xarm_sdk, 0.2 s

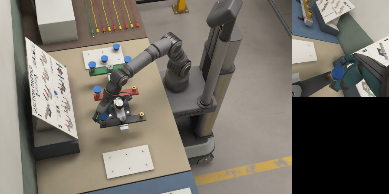R 509 279 976, 3 2 -100, 85 53 4, 46, tips 12 10 104, 21 68 105, 5 69 105. Base. Camera 602 1211 2491, -17 -54 -82, -97 23 5
arm.set_servo_cartesian([509.2, 278.8, 976.1, 177.8, -0.1, 121.8])
arm.set_gripper_position(487)
arm.move_thumb(12.4, 9.7, 104.3)
arm.move_index(20.6, 68.3, 104.9)
arm.move_middle(4.9, 68.7, 104.9)
base.move(0.0, 0.0, 0.0)

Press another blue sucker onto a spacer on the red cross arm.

arm.set_servo_cartesian([508.6, 278.7, 980.7, 177.8, -0.1, 122.1])
arm.set_gripper_position(491)
arm.move_thumb(12.5, 9.9, 104.3)
arm.move_index(20.5, 68.4, 104.8)
arm.move_middle(4.9, 69.0, 105.0)
